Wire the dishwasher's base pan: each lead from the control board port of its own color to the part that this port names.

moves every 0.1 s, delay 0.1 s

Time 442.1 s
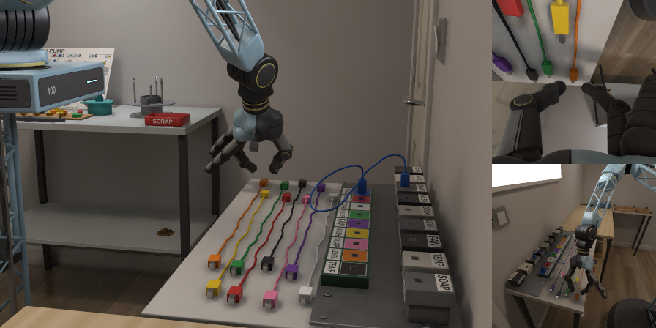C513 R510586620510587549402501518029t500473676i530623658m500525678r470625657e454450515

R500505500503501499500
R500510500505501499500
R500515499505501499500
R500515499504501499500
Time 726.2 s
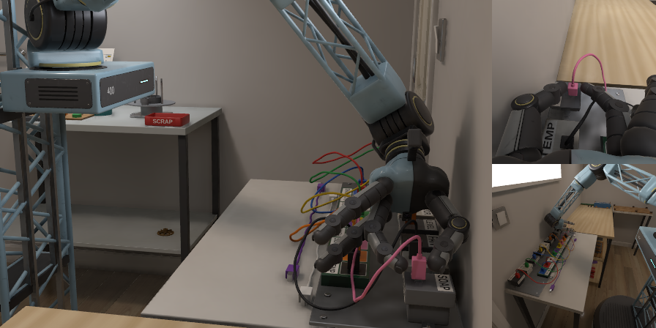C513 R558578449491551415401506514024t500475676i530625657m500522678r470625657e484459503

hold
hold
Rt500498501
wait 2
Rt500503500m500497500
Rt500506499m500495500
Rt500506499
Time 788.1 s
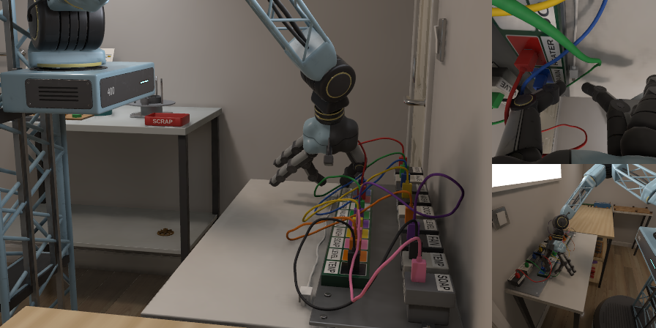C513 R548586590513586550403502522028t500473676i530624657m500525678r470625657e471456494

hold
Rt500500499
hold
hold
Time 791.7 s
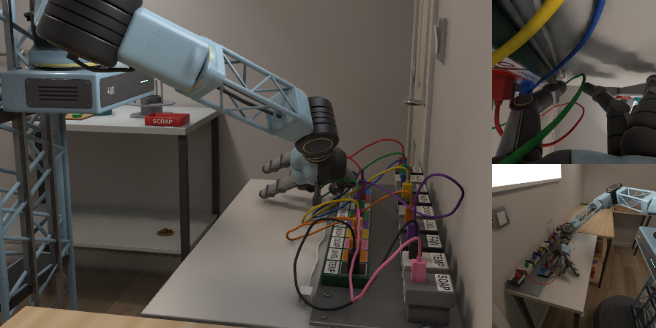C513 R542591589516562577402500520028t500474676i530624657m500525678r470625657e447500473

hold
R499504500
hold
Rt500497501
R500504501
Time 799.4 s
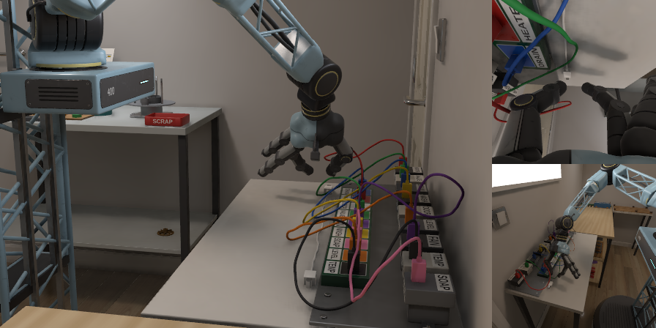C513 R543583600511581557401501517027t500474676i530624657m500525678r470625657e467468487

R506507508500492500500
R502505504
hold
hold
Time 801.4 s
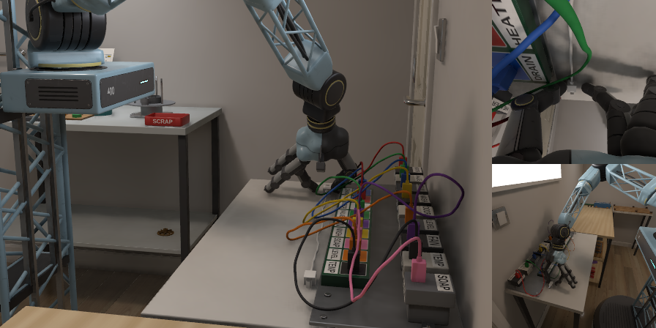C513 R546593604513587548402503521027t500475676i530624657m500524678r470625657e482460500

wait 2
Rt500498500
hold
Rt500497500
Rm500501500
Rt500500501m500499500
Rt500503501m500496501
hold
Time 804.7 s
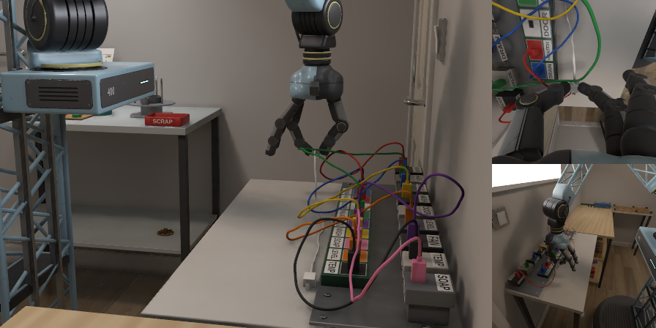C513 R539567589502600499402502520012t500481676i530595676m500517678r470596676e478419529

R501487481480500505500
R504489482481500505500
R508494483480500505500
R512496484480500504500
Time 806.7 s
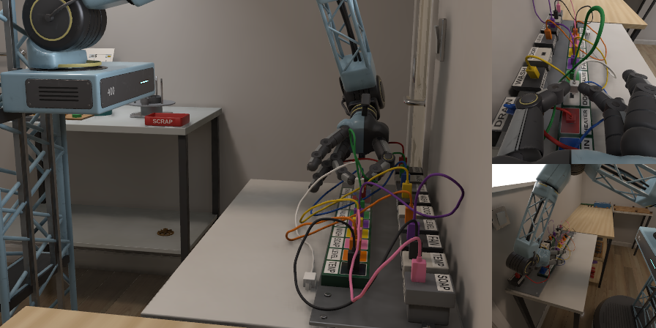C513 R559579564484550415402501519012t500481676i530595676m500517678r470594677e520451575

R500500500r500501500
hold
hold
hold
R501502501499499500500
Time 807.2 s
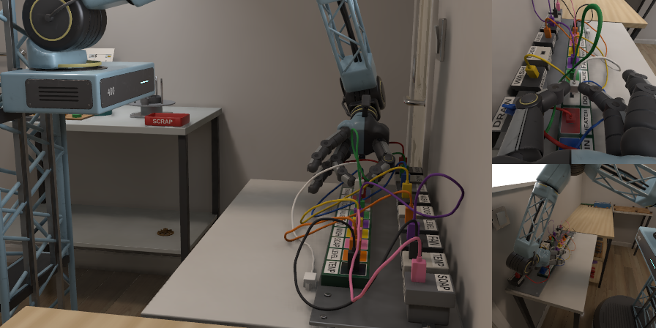C513 R559579564484551415402501519012t500482676i530595676m500517678r470595676e520452575

R502504501499498500500
R502507502498497500500
R502508501498497500500
R501508500
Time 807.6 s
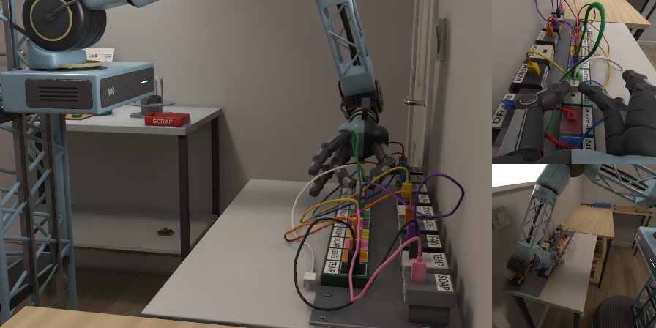C513 R559581564486549414401501516012t500482676i530595676m500517678r470595676e521453577

R500507498
R499505498
R499503499
hold
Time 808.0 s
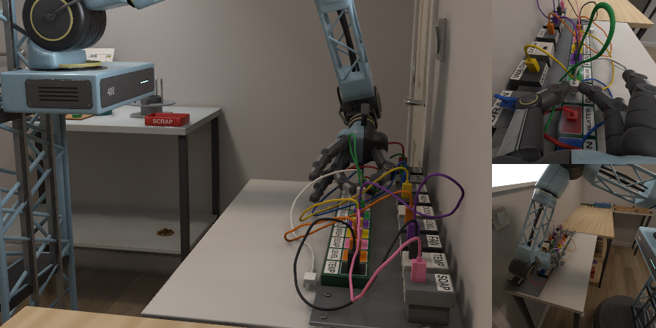C513 R560584564487548414401501516012t500482676i530595676m500517678r470595676e522455577

R500501499
hold
hold
hold
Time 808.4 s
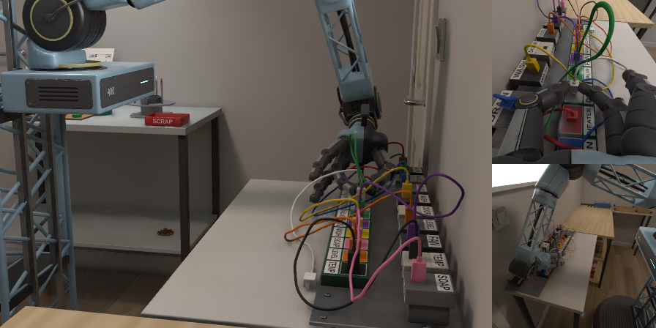C513 R560584564487548413401501516012t500482676i530595676m500517678r470595676e522455577

hold
R500502499
hold
R499503499
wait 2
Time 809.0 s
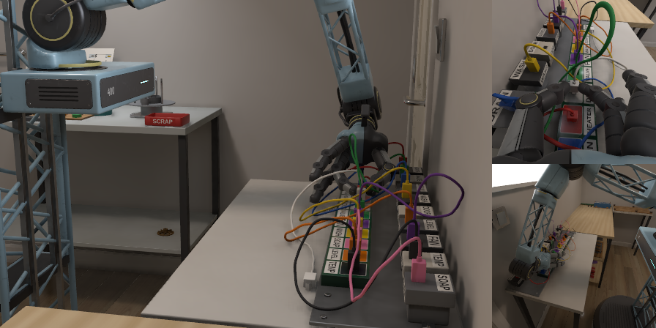C513 R560584564487548413401501516012t500482676i530595676m500517678r470595676e522456577

hold
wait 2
R500502499t500518492m500473487
R500503499t500519492m500472486
R500505498m500471486e501504496
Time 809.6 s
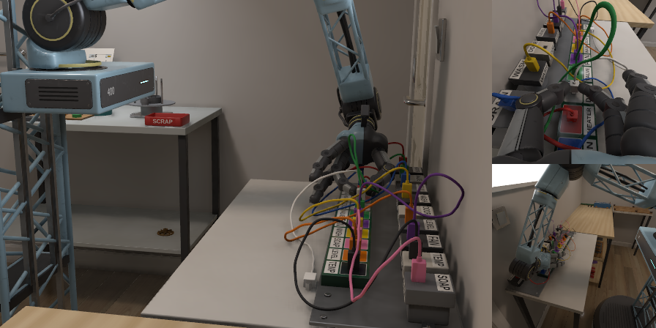C513 R560584564487548413401501516012t500482676i530595676m500517678r470595676e522456577

R500506498e501504496
R500506498e501504497
R499505498
hold
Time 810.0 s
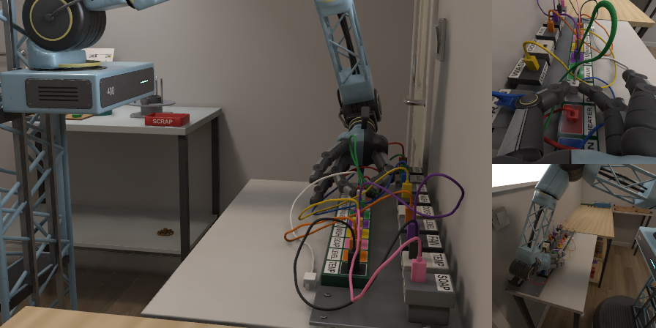C513 R560585564487548413401501516011t500482675i530595676m500517678r470595676e522457577

hold
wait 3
Rt500517493i500503499m500474488r500503498
Rt500508496i500514493m500486494r500514492
Rt500498500i500519489m500500499r500522487
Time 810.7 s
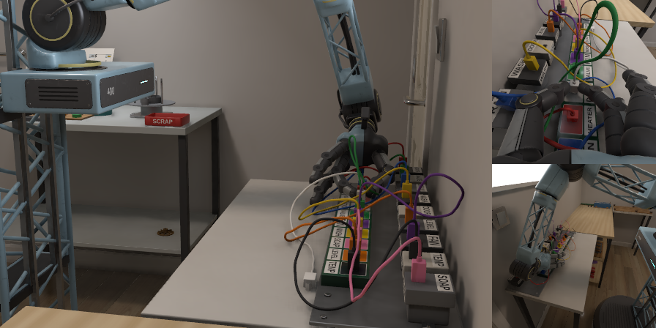C513 R560585564487548413401501516011t500482675i530595676m500517678r470595676e522457577

Rt500494500i500521487m500505500r500521487
Rt500493501i500518487m500506501r500516489
Ri500513490m500505501r500511491
Rt500495501
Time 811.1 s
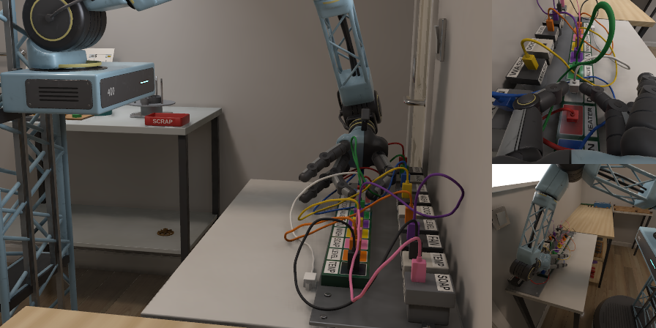C513 R560586563487548414401501516018t500479675i530615665m500520678r470616664e522458576

Rm500501500
R500500500501500500500t500498500m500499500
R500499498502501500500
R500497497503502500500
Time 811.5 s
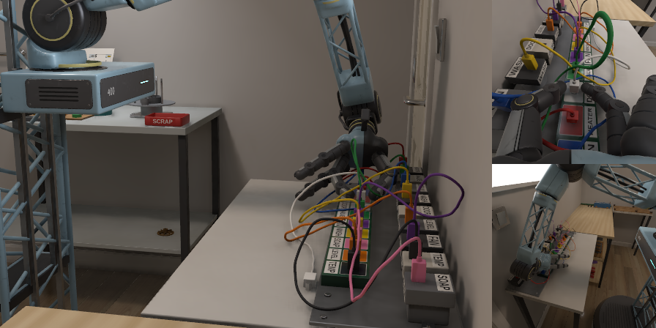C513 R560586563487549414401501516026t500474676i530625657m500523678r470625657e522457576

R500497497504503500500t500501500
R500498498
R500499498501501500500
Rt500501500
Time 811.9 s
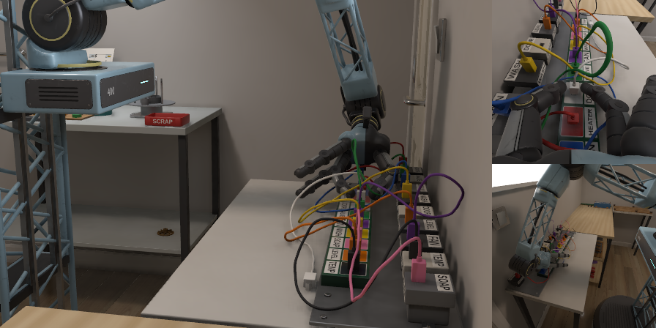C513 R559585562484553416402501519025t500474676i530625657m500522678r470625657e521456573

Rt500501500
Rt500501500
Rt500501500
hold
Rt500501500
hold
Rt500503500m500496500
Rt500505500m500495500
Rm500495500
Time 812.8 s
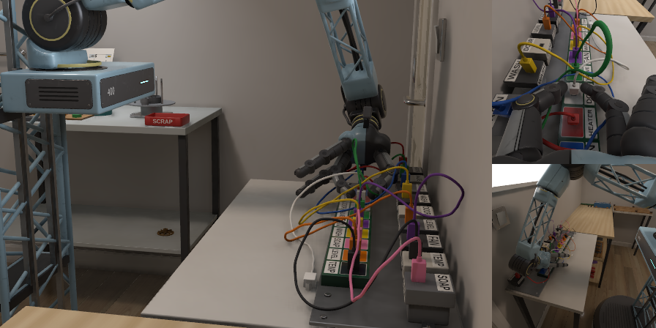C513 R559585562484553417402500519022t500476676i530625657m500521678r470625657e521455573

Rt500505500m500495500
Rt500501500m500498499
Rt500512495i500498502m500480491r500496503
Rt500524489i500495505m500463480r500493506
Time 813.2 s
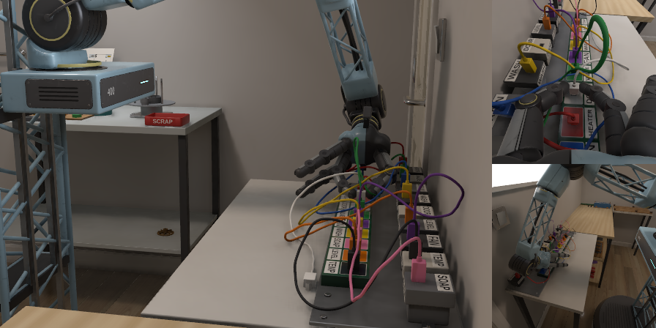C513 R559585562484553417402500519015t500480676i530625657m500518679r470625657e521455573

Rt500532483i500492507m500452470r500493506
Ri500492507r500492506
R500501500i500492506m500454471r500492506
R500504499i500491506r500492506
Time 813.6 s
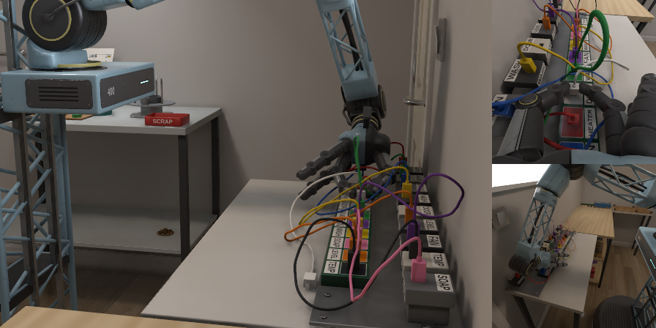C513 R559585562484553417402500519011t500482675i530618663m500516677r470617663e521456573

R500506499i500493505r500492505
R500508498i500492505r500492505
R500511498i500492505r500492505
R500512498i500494503r500492505
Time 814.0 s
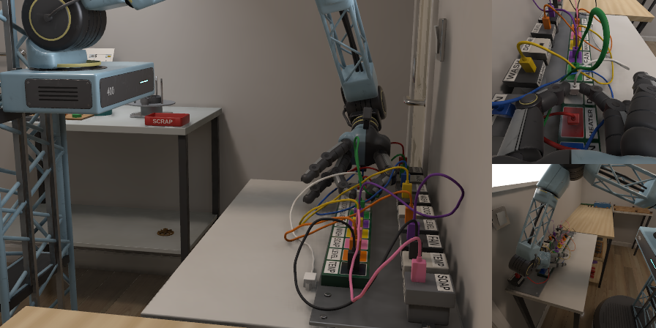C513 R559586562484552416402501519011t500483674i530609669m500517677r470607670e521456573

R500510498i500495503r500492504
R500509498i500496502r500494503
Ri500495502r500496502
Ri500497501r500496502
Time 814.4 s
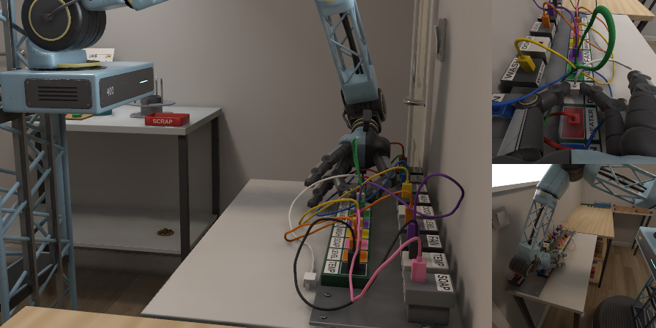C513 R559587562484552416402501519011t500483674i530602673m500517677r470599674e522457573

Ri500497501
Ri500496501
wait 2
R500507499
R500505499
R500503499
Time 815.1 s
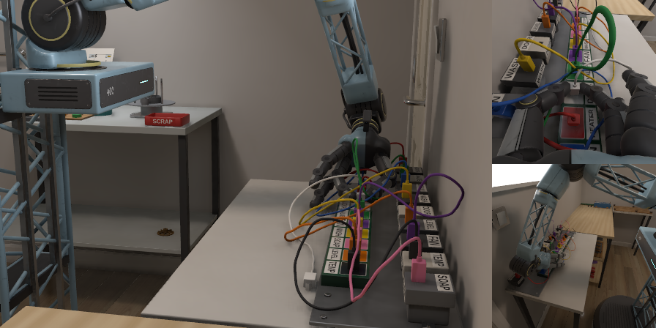C513 R559587562484552416402501519011t500483674i530594676m500517677r470595676e522457573

R500500500
R500499500
hold
hold
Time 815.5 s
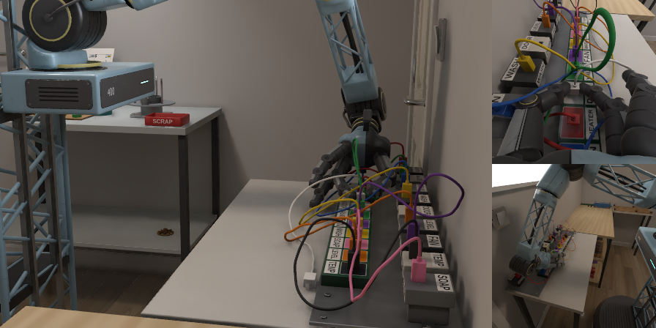C513 R559587562484553417402500519011t500483674i530594676m500517677r470595676e521457573

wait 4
Rt500526487i500503499m500457475r500503498
R500499500t500513494i500512494m500476488r500514492
Rt500497500i500522488m500499498r500524486
Rt500491501i500521487m500508500r500521487
Rt500490501i500516489m500508500r500516489
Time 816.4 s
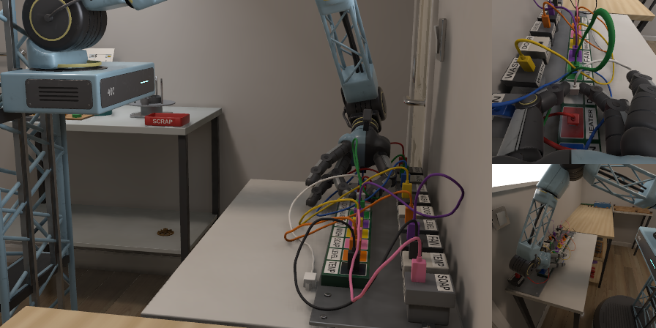C513 R559587562484553417402500519013t500482675i530605671m500518678r470607670e521456573

Rt500490501i500512491m500508501r500510492
Rt500492501m500503501
hold
R500499501m500499500
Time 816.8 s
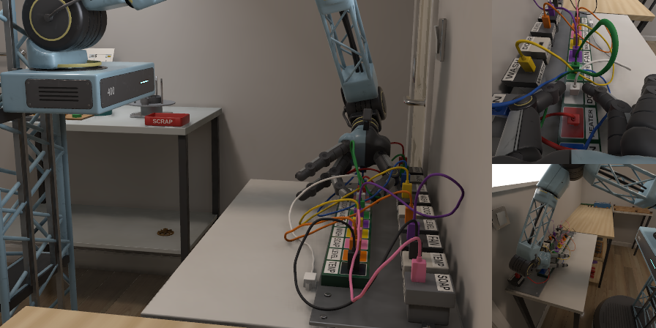C513 R559586562484553417402500519031t500472676i530624658m500526678r470624658e521456573

R501498503t500499501
R502494507
R502490512t500501500
R503484518t500502500
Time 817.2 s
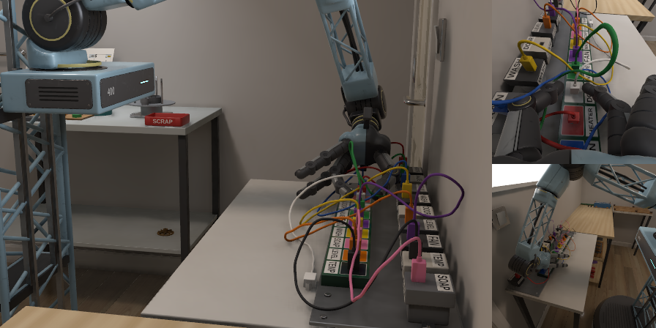C513 R560586563484553417402500519033t500469676i530624658m500525678r470624658e521456574

R503479522t500503500
R500474524501500500500
R495468524t500502499
R487464519502500500500e486471500
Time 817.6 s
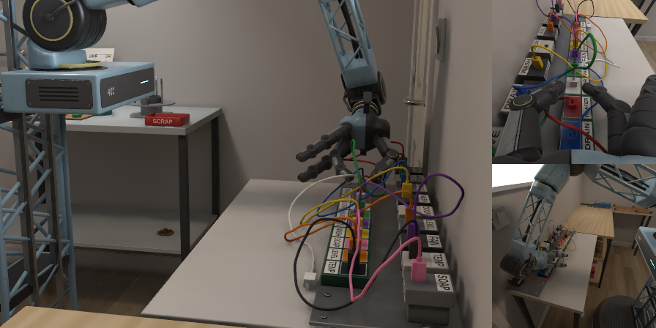C513 R561577572484553417402500519030t500472676i530624658m500525678r470623658e520450578

R478463514504501499500
R468467504504501499500
R459474496505501499500
R454483487506500500500
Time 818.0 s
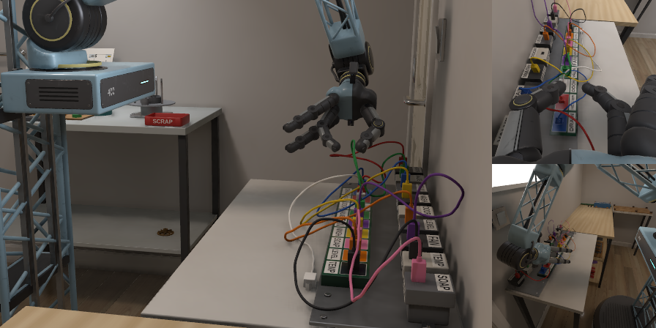C513 R552563578485557419402501519029t500473676i530624658m500525678r470623658e512436577

R451490478506500500500
R454495470506501499500e470471471
R461498463506501499500e470475468
R469501455506501500500e470478467
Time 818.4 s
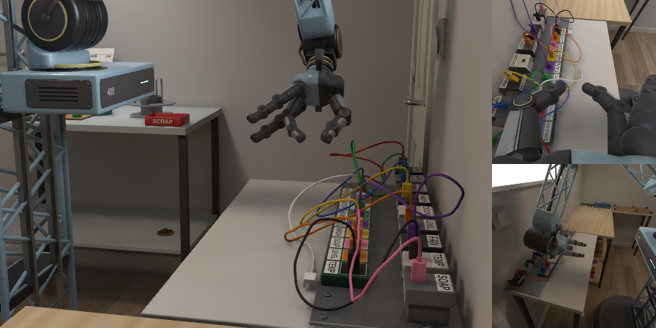C513 R533558570487564424402501518029t500473675i530624658m500525678r470623658e500421568

R476504449506501500500e471481467
R481505446506501499500e471485466
R484506444506500498500e470486466
R484506443506500499500e469488468
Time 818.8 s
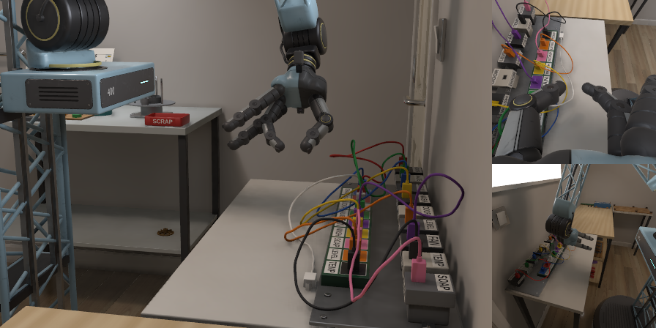C513 R523559550487570430402501519029t500473675i530624658m500525678r470623658e488413554

R485506444506500499500e469489470
R485505445506500499500e468490471
R484505444506500498500e468491472
R485508444506500498500e471495472
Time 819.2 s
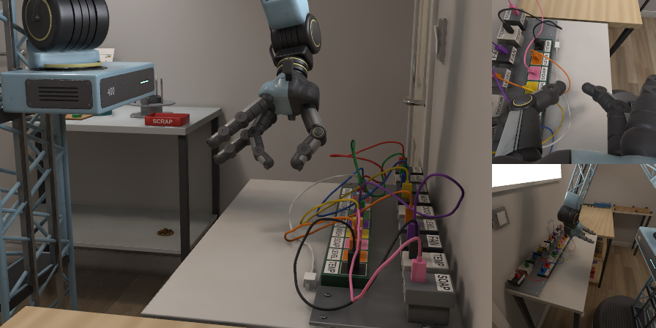C513 R516562527488576436402501519029t500473675i530624658m500525678r470623658e475409541

R488512446505500498500e476501472
R491518449505499499500
R495524452504499499500
R499530456503500499500
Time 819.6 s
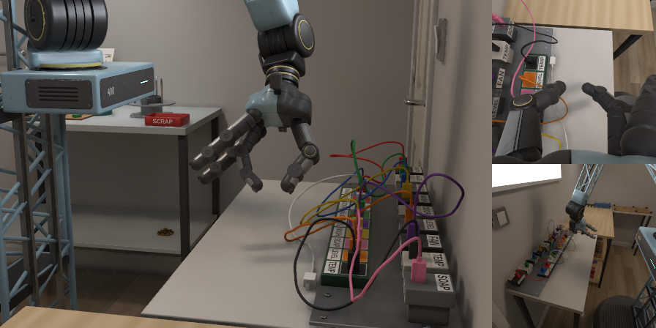C513 R511567504490581442402501519029t500473675i530624658m500525678r470623658e465409529

R505533460502500499500
R511531467502499500500
R517524474e509526479
R523517482
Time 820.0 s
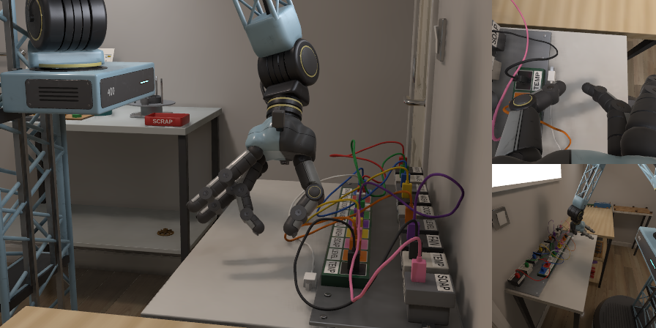C513 R512578488490583445402501519029t500473675i530624658m500525678r470623658e466420518

R525510489500500499500
R522505494
R516502497
R509502499
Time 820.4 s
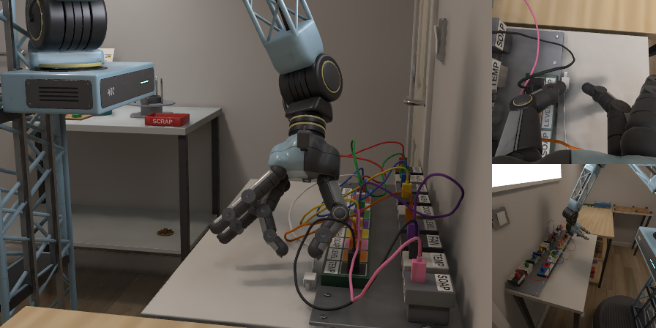C513 R522585481490584446402500518029t500473675i530624658m500525678r470623658e471427514

hold
hold
hold
hold
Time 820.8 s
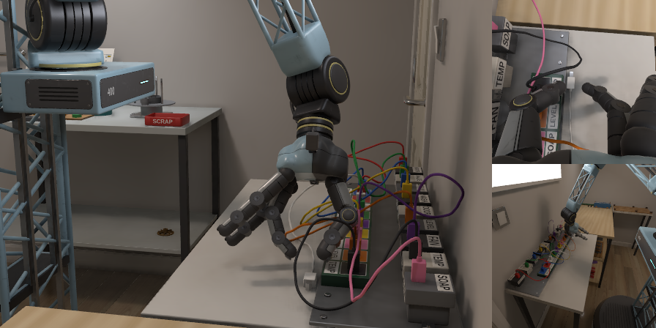C513 R524585481491584446402501518029t500473675i530624658m500525678r470623658e472428513

hold
R496501498503500498500
R492503497505501496500
R490507496506501496500
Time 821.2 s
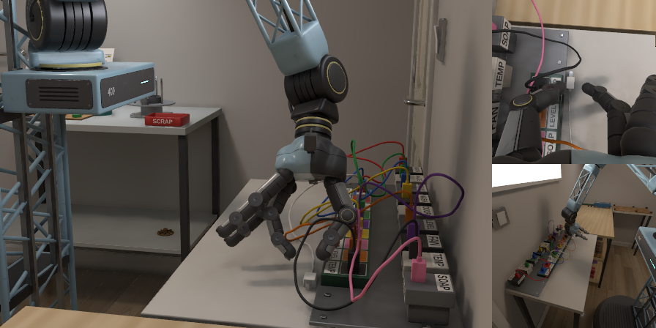C513 R524585481492584447402501518029t500473675i530624658m500525678r470623658e471428513

R492510498505501497500
R496510499
R498508499
R499505500
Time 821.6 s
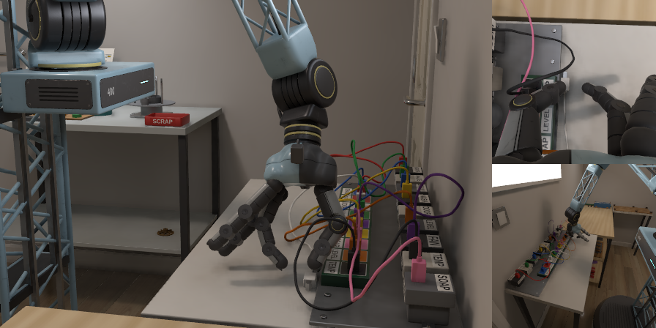C513 R521589480494588453402504520029t500473675i530624658m500525678r470623658e467428509

R500504500
hold
hold
Rt500500501
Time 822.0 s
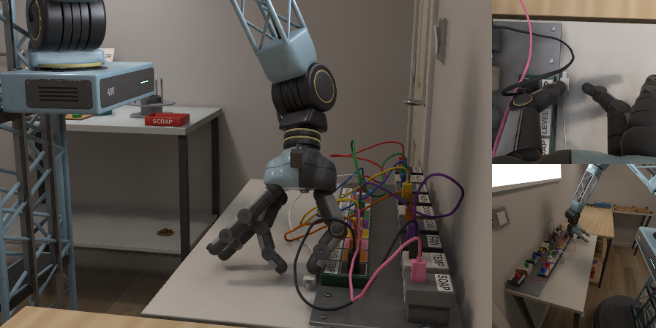C513 R521591480495588453402504520028t500473675i530624658m500525678r470623658e467429509

hold
hold
R499501500
R497501500
R493501501
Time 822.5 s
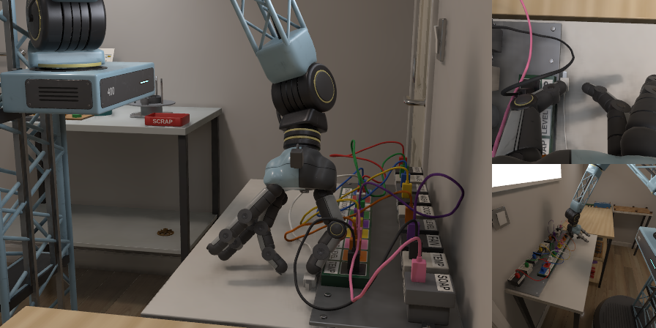C513 R521591480495588453402505520028t500474676i530624658m500525678r470623658e467430509

R490500502t500499500
R489500503
R489500503
R491500502
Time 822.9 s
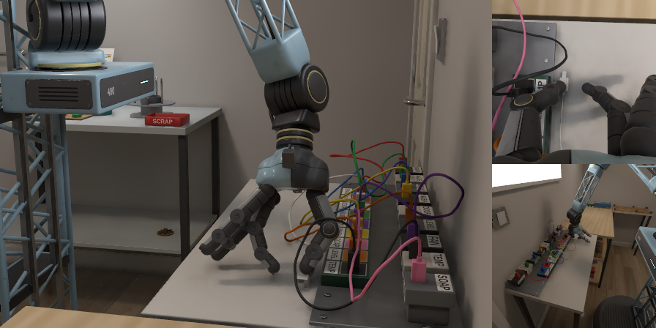C513 R517591480495588453402505520030t500472676i530624658m500525678r470623658e466428509

R493500501t500501500
R498498500
R503495500498500501500
R509494499493500503500e513504506
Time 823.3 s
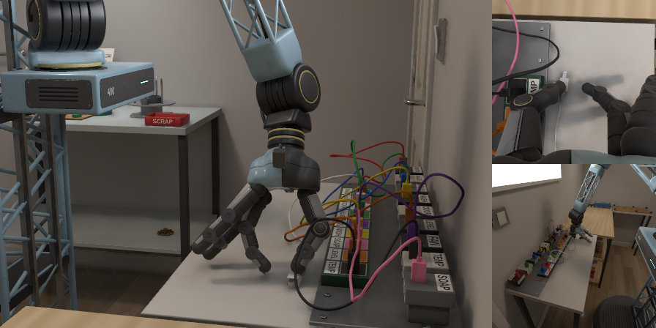C513 R514591481495588453402505520030t500472676i530624658m500525678r470623658e465427509

R512496500489500505500
R512498500488500506500
R510498500490501505500
R506499500494501503500
